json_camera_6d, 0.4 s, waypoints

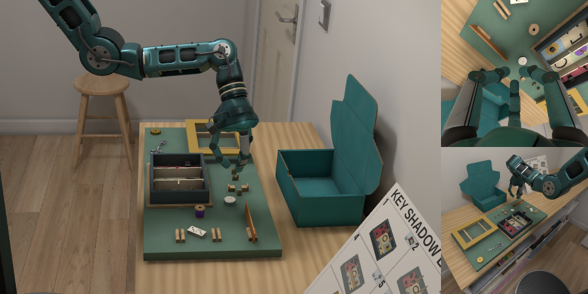R 33 35 1361, 0 90 45, -41 -41 82, 20, tips 0 -18 152, 16 9 153, -16 9 153. Base. Camera 803, 5 -89 -45
{"arm": {"position": [0.033, 0.035, 1.361], "rotation": [-0.914, 0.179, -0.365, -0.407, -0.408, 0.818], "gripper": 0.020, "thumb": [0.000, -0.018, 0.152], "index": [0.016, 0.009, 0.153], "middle": [-0.016, 0.009, 0.153]}, "base": [0.000, 0.000, 0.000]}

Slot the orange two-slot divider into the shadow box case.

{"arm": {"position": [0.073, 0.054, 1.327], "rotation": [-0.809, 0.232, -0.540, -0.586, -0.392, 0.709], "gripper": 0.020, "thumb": [0.000, -0.019, 0.152], "index": [0.016, 0.009, 0.153], "middle": [-0.016, 0.009, 0.153]}, "base": [0.000, 0.000, 0.000]}
